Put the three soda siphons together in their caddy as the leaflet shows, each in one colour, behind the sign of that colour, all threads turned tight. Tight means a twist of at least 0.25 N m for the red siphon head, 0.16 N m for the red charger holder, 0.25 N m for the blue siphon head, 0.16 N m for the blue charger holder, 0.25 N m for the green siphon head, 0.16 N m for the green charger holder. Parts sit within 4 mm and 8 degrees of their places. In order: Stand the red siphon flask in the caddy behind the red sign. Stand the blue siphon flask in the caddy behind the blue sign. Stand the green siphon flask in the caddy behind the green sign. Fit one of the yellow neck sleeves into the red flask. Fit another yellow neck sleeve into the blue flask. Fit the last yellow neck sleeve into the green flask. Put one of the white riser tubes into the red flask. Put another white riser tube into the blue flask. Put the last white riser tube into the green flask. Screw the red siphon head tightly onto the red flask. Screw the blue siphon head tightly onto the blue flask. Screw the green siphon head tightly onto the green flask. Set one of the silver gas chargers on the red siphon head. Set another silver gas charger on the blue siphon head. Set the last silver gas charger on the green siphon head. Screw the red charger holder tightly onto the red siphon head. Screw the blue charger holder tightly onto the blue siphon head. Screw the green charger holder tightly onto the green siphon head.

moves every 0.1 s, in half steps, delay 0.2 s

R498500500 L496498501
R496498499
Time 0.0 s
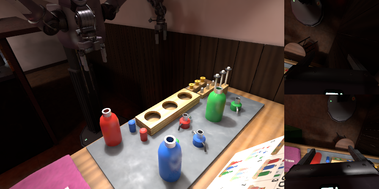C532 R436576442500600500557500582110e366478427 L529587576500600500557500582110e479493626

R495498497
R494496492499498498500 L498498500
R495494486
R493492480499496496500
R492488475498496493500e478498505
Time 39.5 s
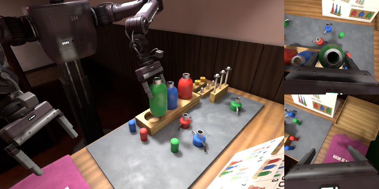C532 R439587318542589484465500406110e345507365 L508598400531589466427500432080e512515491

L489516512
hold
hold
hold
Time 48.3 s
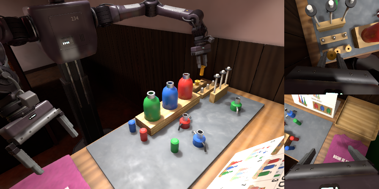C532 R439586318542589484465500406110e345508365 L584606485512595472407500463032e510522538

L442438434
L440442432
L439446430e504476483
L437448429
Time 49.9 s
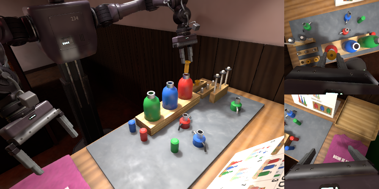C532 R439587318542589484465500406110e345508365 L550582444511596472407500463032e511514531

L498514501
L498518501
L498522501
L498532501
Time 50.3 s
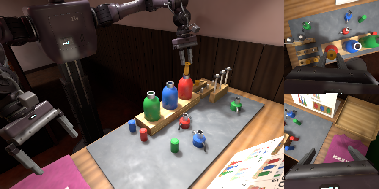C532 R439587318542589484465500406110e345508365 L550585444511596473407500463032e511515531

L496538501
L498538501
L498534501
L496526501
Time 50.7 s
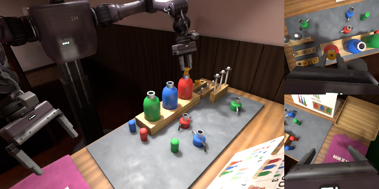C532 R439587318542589484465500406110e345508365 L550592444511596473407500463032e512517531

L498514501
L498508501
L498506501
hold
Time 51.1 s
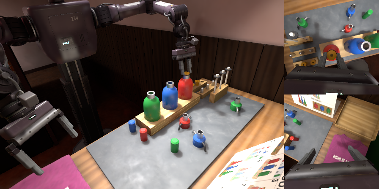C532 R439587318542589484465500406110e345508365 L550597444511596472407500463032e512519531

hold
L500500500500500500500
hold
hold
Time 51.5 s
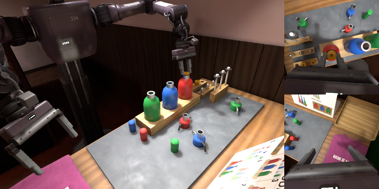C532 R439587318542589484465500406110e345508365 L550597444511595472407500463032e512519531

hold
L498498501
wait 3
L498498500500500500525
hold
hold
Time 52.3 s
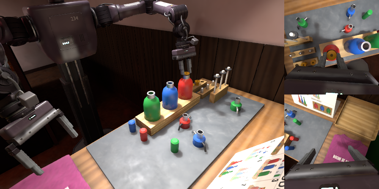C532 R439587318542589484465500406110e345508365 L550597444511595472407500463032e512519531

hold
hold
hold
hold
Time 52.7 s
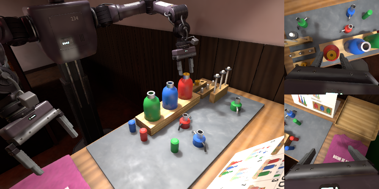C532 R439587318542589484465500406110e345508365 L550597444511595472407500463057e512519531

L498488508
L496470516502504500500
L503466530506508501500
L515478547510512502500
L534500562512516503500
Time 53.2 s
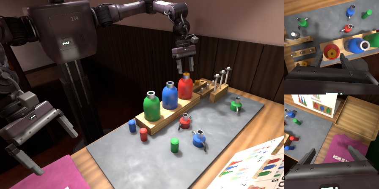C532 R439587318542589484465500406110e345508365 L550594446510596473407500464057e512518532

L550524572514518503500
L558540576514518503500
L558550574514516503500
L557558570514514501500
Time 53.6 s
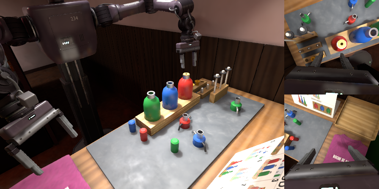C532 R439587318542589484465500406110e345508365 L557594458506598480403500475057e511518533

L554562565514514501500
L549566559514516501500e514514444
L543572552513516499500e511520439
L530566538513512499500e509526438
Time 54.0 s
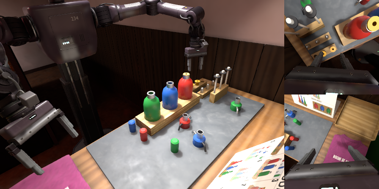C532 R440587318542589484465500406110e345508365 L571607474501599490401500486057e513520526

L515554522511510498500
L504532509
L499512506502502499500
hold
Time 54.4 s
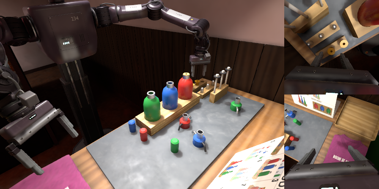C532 R440586318542589484465500406110e345507365 L578622482500600499400500497057e515525515

hold
hold
hold
hold
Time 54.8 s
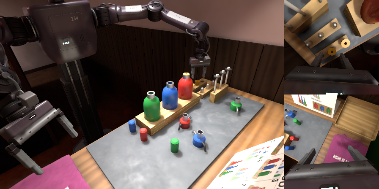C532 R439587318542589484465500406110e345508365 L578624483500600500400500498057e515526514

L494498499
hold
L496496501
hold
hold
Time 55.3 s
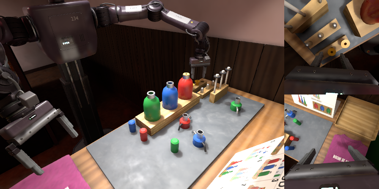C532 R439587318542589484465500406110e345508365 L578624483500600500400500498057e515526514

L496514501
L496528501
L496532501
L498528501
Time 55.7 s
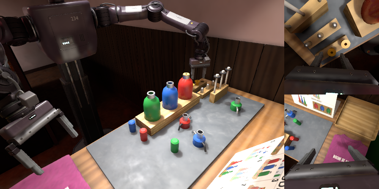C532 R439587318542589484465500406110e345508365 L578626483500600500400500498057e515527514

L498516501
hold
hold
L496496501500500500472
